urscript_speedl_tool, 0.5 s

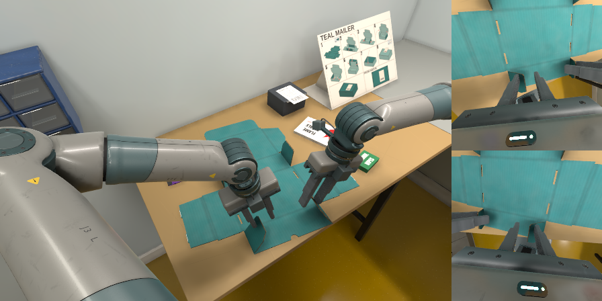R 197 624 418, -24 97 -8, 91 25 33, 41. L 56 625 368, 24 97 9, 91 -25 32, 41. Base. Camera 692, -4 71 71, 100 6 0

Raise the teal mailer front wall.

speedl(in_tool([-0.014, 0.012, -0.068, -0.11, 0.03, 0.43]), a=5) # right
rq_move(179) # right
speedl(in_tool([0.025, -0.008, -0.064, 0.13, -0.05, -0.41]), a=5) # left
rq_move(197) # left
set_base([0.000, 0.000, 0.000])
